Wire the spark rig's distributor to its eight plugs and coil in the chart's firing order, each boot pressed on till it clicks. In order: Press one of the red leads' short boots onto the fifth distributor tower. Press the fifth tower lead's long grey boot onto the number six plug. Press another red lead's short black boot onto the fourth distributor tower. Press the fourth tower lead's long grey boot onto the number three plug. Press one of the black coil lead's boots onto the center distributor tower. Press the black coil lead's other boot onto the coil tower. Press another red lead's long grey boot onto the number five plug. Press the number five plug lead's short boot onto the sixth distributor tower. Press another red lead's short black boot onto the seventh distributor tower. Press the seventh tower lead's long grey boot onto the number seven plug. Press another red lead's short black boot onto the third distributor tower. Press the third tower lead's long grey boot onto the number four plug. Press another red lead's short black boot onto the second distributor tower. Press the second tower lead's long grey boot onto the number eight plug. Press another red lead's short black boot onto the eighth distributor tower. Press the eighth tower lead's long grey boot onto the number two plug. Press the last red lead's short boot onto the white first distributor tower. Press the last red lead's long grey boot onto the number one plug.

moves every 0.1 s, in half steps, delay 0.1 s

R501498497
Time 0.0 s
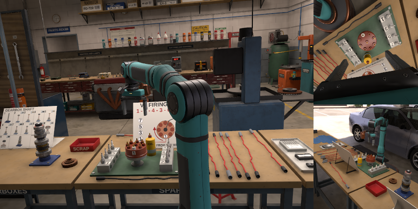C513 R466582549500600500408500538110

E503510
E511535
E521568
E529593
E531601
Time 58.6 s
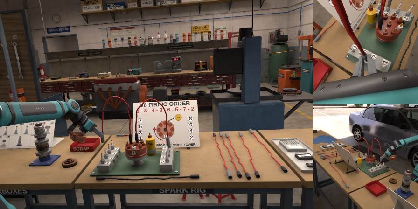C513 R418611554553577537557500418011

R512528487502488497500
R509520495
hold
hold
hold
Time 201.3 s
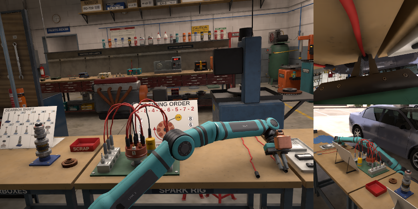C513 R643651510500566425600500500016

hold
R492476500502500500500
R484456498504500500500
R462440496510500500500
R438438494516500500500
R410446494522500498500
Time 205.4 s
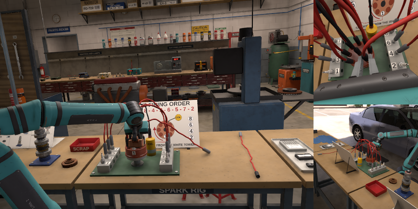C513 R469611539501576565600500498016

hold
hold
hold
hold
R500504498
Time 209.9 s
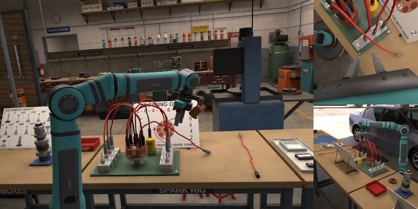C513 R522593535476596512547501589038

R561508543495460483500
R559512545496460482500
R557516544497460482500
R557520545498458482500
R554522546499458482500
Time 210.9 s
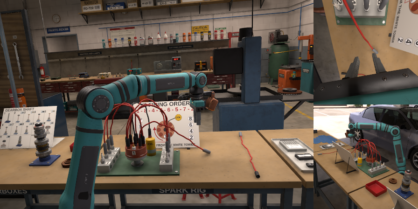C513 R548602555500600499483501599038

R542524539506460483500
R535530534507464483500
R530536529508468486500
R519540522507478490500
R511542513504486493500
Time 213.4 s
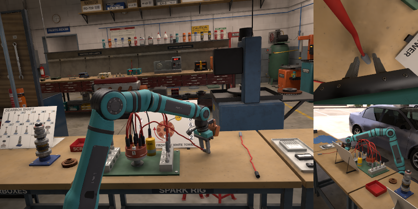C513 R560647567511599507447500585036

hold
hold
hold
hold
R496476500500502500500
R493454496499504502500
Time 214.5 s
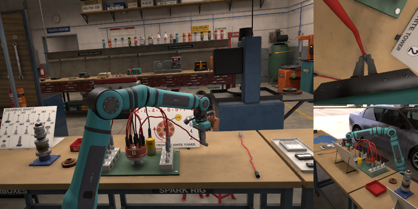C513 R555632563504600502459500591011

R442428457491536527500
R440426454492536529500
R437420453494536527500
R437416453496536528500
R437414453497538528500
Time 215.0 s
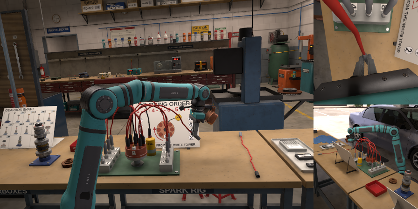C513 R542615553483599498487499599011

R438412455499538530500
R438414457501538530500
R439418459503536530500
R438424455504536528500
R439436450506536527500
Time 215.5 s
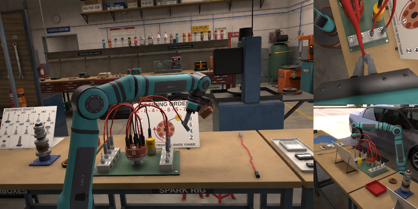C513 R528597543462592507516499599011

R436448441507536527500
R434470434509536527500
R435492426510536526500
R439516429512536525500
R444534440513536525500
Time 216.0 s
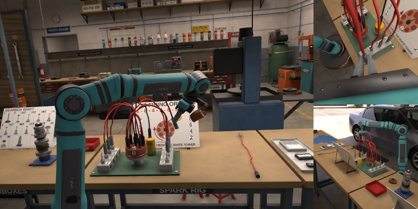C513 R514589529449582526544499590011

R454548459514538522500
R464558479512538521500
R476564500515536519500
R481566515515532516500
R486564523513528512500
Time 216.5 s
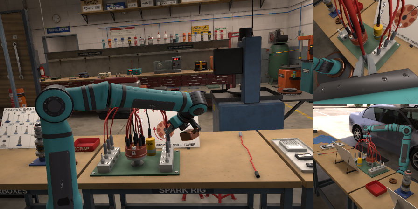C513 R506602523446568550568500573011

R488558525510522510500
R491548521506516505500
R491538516
R492522509502504501500
R495508503
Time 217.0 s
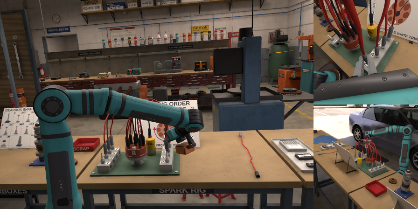C513 R504614528450561561577500564011

hold
hold
hold
R498504499503500500500
R500510497504500501500
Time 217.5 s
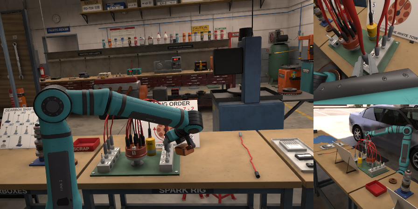C513 R503615528450561561577500563016

R500520497503500503500
R498528499
R497534500
R497538500
R498536499
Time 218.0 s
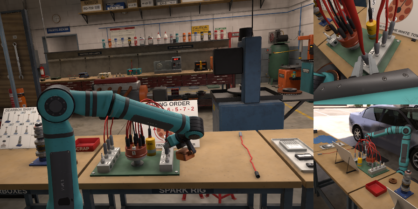C513 R504621528449559562577500563017

R497530497
R498522499
R498514499
R497502500
R497494500
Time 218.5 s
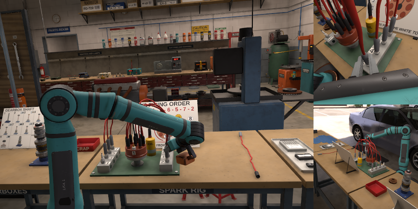C513 R504625528448558563577500563017

hold
hold
hold
R497494497501500498510
hold
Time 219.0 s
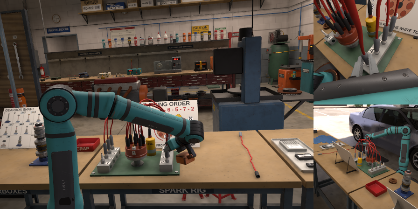C513 R504625528449559562577500563020

hold
hold
R501494496
R507486488
R516476477
R524468468
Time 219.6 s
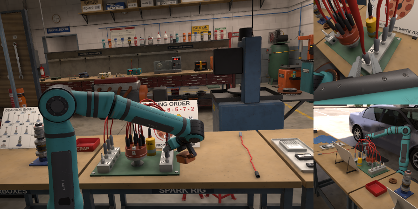C513 R505623527449559562577500563027

R533464463498502499500
R544464459494504495500
R556474463486510491500
R566490471478516485500
R573506481472520481511
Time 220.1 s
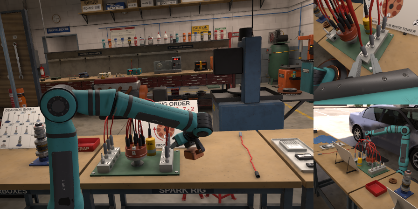C513 R515616519454564561580500560027

R577514486468522476500
R580518489465522476500
R585518489464522478500
R591518486464524482500
R597516484464524483500
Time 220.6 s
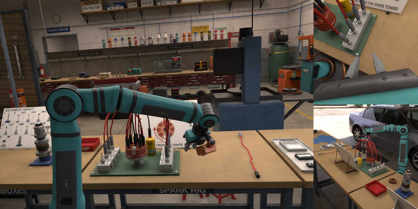C513 R533620516475584548589500546038

R600514482462524481500
R600514481462522483500
R598514481461522484500
R596514482462522486500
R592514483462524488500
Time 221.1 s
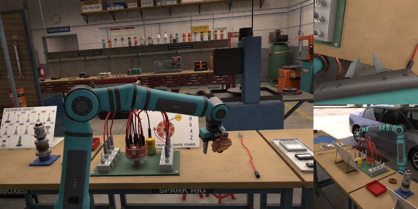C513 R556624512492597524596501529038

R590514484460524488500
R588514485459524492500
R587514483458522494500
R586514482461522493500
R583514483460522495500
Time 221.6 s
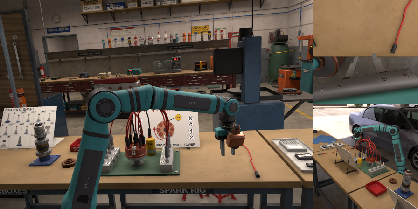C513 R577628508500600494599501511038

R580512484458522496500
R579510485458522499500
R576506484458522501500
R576506485460522500500
R567512487462520502500
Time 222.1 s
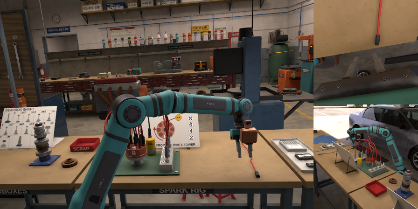C513 R596630504497593463600501493038

R557522489468518503500
R541530491474514503500
R525538494484510502500
R512532496
R504520497
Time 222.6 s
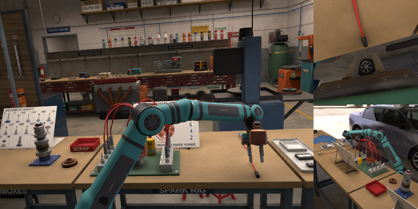C513 R607637502490583446598500482038

hold
hold
hold
R498518498
R498538498
R498552498
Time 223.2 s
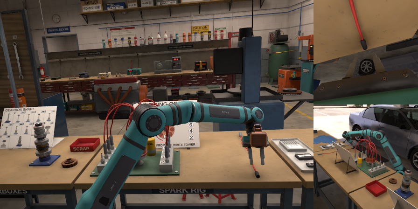C513 R607640502490583446598500481038

R500548498
R498540498
R498532498
R498518498
hold
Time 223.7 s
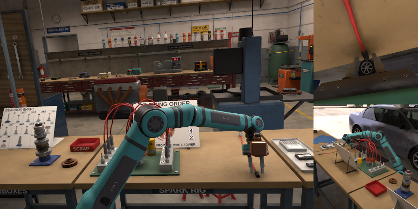C513 R607650502490583445598500481038

hold
R498496500502500500462
hold
hold
hold
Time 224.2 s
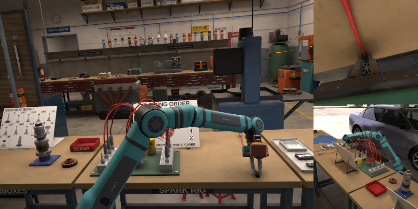C513 R607652502490584446598500481017

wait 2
R493476497
R489454494502500500500
R471432487510502498500
R451426479518504497500
R423430468527506493500
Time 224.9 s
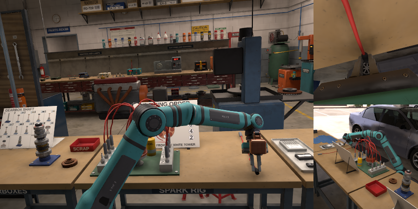C513 R605646501490585448598500481016

R404436460533506493500
R393440457537506492500
R391440458539508491500
R389440464539508491500
R389436467537506491500
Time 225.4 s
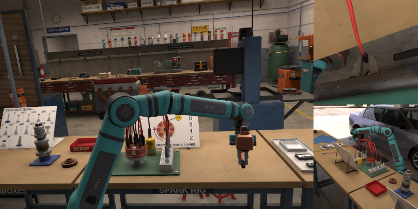C513 R585632493493595471597500477016

R387436471537506491500
R385438472537506490500
R384440476537506492500
R382442480537504491500
R381446485536504489500
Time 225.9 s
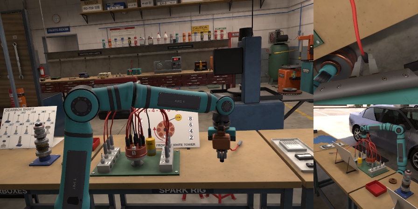C513 R560618486500600500596500472016

R378446491536504489500
R375448496536504489500
R375450502537504490500
R373454509536504488500
R373456519534502489500
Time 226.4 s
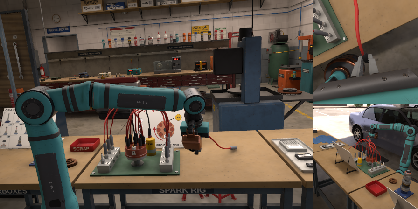C513 R532607485509596528595501469016

R372462528534502488500
R375466536534502488500
R376474545534502488500
R376478550533500486500
R378486558531500487500
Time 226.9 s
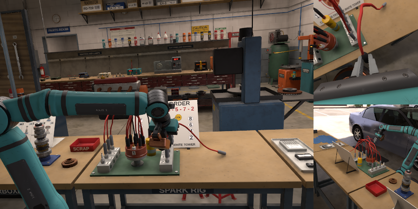C513 R504599492518584552594500466016

R382494561531500487500
R390502571530500489500
R396510578528500490500
R415514582523500492500
R432516580519500493500
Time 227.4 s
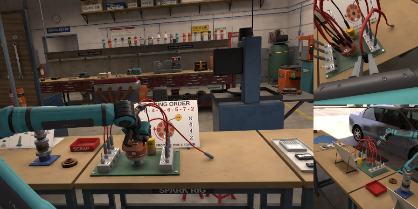C513 R478598507526567569594499466016

R446518580516500496500
R453524581512500498500
R460526581510500498500
R469528576507500497500
R477530569506500498500
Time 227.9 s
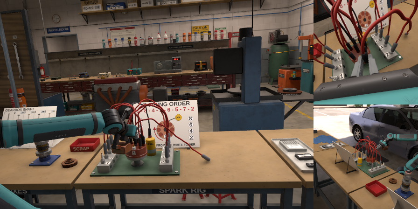C513 R465603525529558576594499465016

R487532554504500499500
R494530539
R500522522
hold
R501502502
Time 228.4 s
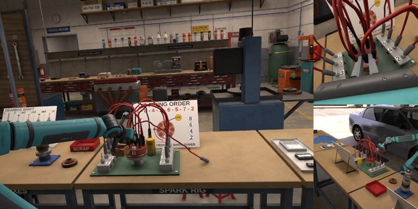C513 R461610537530556577593500464016

hold
hold
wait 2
R503500501
R504500500
hold
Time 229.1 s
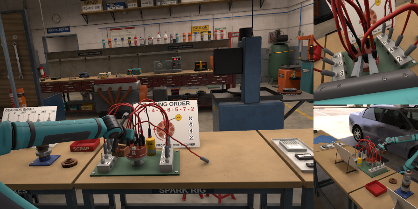C513 R462611537530556577593500464016

hold
hold
R500506500
R499514498498500501500
R499522498
R501526497
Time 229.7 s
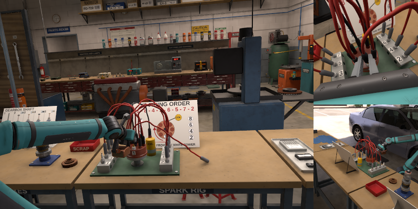C513 R462612537530556577593500464016

R502528499
R500528500
R500524500
R500518500
R500504500
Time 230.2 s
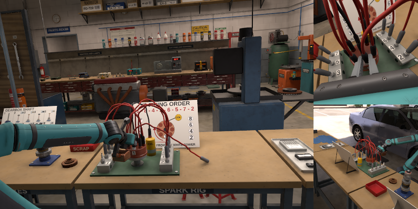C513 R462617537530555578593499464016

R500496500
hold
hold
hold
R500496500500500500510
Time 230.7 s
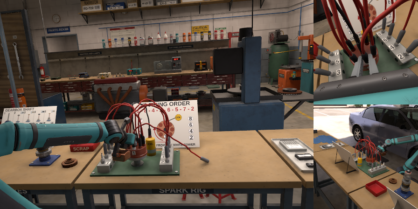C513 R462617537530557577593500464016

R500496500500500500509
R500496500
hold
R498494494
R494488485
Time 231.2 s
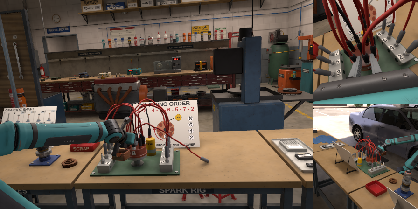C513 R462616537530557577593500464025

R489480472
R485472461
R488464453500496500500
R497460448496490501500
R516464451491482504500
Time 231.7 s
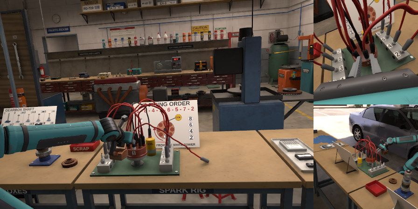C513 R460612531529557577594500465025

R537470459486472503500
R553478470482464502513
R566482476480460501500
R573486477480458502500
R577488475480458501500
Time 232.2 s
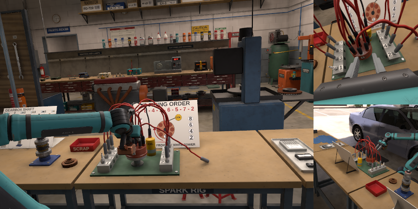C513 R467605522512565575599498486038

R578486474480458499500
R580484471480458496500
R582484469480458497500
R583484468480458496500
R583484471481458494500
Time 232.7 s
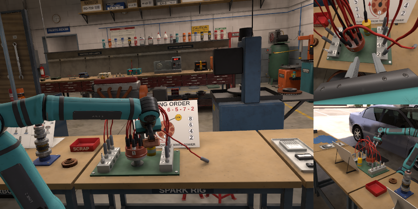C513 R484602516490576564598497519038

R580484478482458491500
R579486484480460489500
R579488492481460488500
R578492500482460487500
R574494508485460487500
